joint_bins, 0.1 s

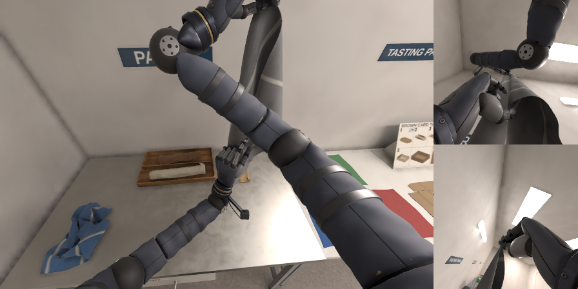R joints 83 -2 -51 81 -73 -108 30, 570 -149 1651, 36 -92 -18, 6 -17 98, 0, tips 13 48 122, 23 51 126, 4 49 125, -13 47 122, -27 49 109. L joints 31 -1 -58 70 28 68 -6, 511 -138 1317, 58 -64 50, 34 -37 -87, 25, tips 15 -19 125, 15 -74 125, 6 -44 75, -10 -40 66, -21 -39 60. Torso joints 929. Base. Head -6 40. Camera 135 -8 1650, 76 -7 -64, -10 -100 0

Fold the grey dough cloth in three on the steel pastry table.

128 128 128 128 128 128 128 0 128 128 128 128 128 128 128 128 128 128 128 128 128 128 128 133 126 126 122 130 132 130 66 128 128 128 128 128 128 128 128 128 128 128 128 128 128 128 128 128 128 128 128 128
